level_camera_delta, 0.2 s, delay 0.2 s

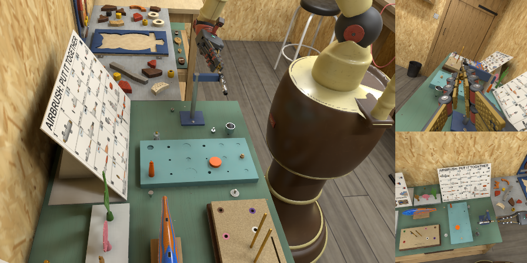R 118 546 909, 15 0 -99, -89 -44 -13, 7. Base. Camera 713, 7 68 73, 100 -10 0

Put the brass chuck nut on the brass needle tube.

R503498497500500500498
